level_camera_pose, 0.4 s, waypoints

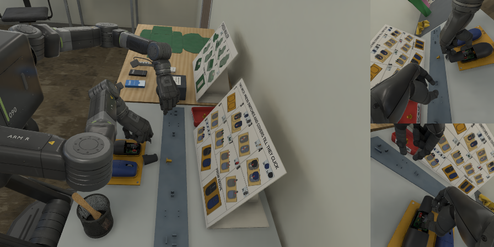R -124 638 632, -5 100 -3, 100 5 -7, 7, tips 17 30 106, 18 60 108, 6 44 68, -10 41 61, -21 40 55. L -41 590 763, 0 100 0, -39 0 92, 6, tips 15 -32 124, 15 -62 125, 7 -44 74, -10 -40 66, -21 -39 60. Base. Camera 1493, 5 65 76, 100 -7 0
R469660408495600497600505493007t500500500i500500500m500500500r500500500l500500500 L490647441500600500461500592006t500500500i500500500m500500500r500500500l500500500 B500500500

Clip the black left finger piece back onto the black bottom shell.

R460661407495600495600505495004t500501499i501496498r500499501l500500501 L490648441499600500461500592006m500500499l499500499
